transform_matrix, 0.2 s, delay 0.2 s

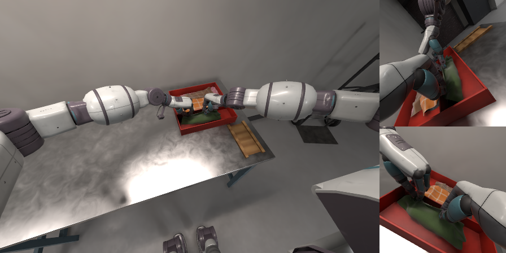R 669 -246 62, 7 22 -97, 99 13 10, 0, tips 20 52 154, 25 67 156, 9 56 79. L 679 -139 61, 13 -25 -96, -4 97 -25, 0, tips 21 -49 152, 25 -67 154, 9 -56 79. Base. Head -14 54. Camera 163 -18 673, 56 -14 -81, -25 -97 0
right matrix: -0.146 0.987 0.072 0.669 0.967 0.127 0.222 -0.246 0.210 0.102 -0.972 0.062; gripper: 0.000; thumb: 0.020 0.052 0.154; index: 0.025 0.067 0.156; middle: 0.009 0.056 0.079
left matrix: -0.990 -0.040 0.133 0.679 -0.072 0.966 -0.247 -0.139 -0.119 -0.254 -0.960 0.061; gripper: 0.000; thumb: 0.021 -0.049 0.152; index: 0.025 -0.067 0.154; middle: 0.009 -0.056 0.079
base: 0.000 0.000 0.000
head: -0.250 0.951

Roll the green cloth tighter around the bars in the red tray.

right matrix: -0.145 0.987 0.072 0.669 0.967 0.126 0.223 -0.246 0.211 0.102 -0.972 0.062; gripper: 0.001; thumb: 0.026 0.087 0.138; index: 0.031 0.033 0.139
left matrix: -0.990 -0.039 0.133 0.679 -0.071 0.967 -0.245 -0.138 -0.119 -0.252 -0.960 0.061; thumb: 0.025 -0.078 0.140; index: 0.031 -0.038 0.140; middle: 0.009 -0.055 0.079
head: -0.248 0.951
